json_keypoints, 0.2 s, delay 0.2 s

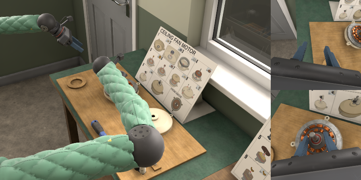R 799 139 95, 56 35 -75, 54 -84 1, 44. L 720 436 158, 66 -21 -72, -30 -95 0, 50. Base. Camera 259 -941 936, 40 70 -60, 87 -50 0
{"right": {"points": [732.2, 96.0, 185.5, 781.5, 165.5, 95.1, 816.4, 111.7, 95.5]}, "left": {"points": [641.0, 461.2, 244.7, 709.9, 402.7, 158.2, 730.7, 469.9, 158.0]}, "base": [0.0, 0.0, 0.000]}

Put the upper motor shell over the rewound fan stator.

{"right": {"points": [732.4, 89.6, 246.9, 782.1, 158.8, 156.5, 816.7, 104.8, 156.9]}, "left": {"points": [640.8, 461.4, 244.8, 709.6, 402.9, 158.3, 730.5, 470.1, 158.1]}}
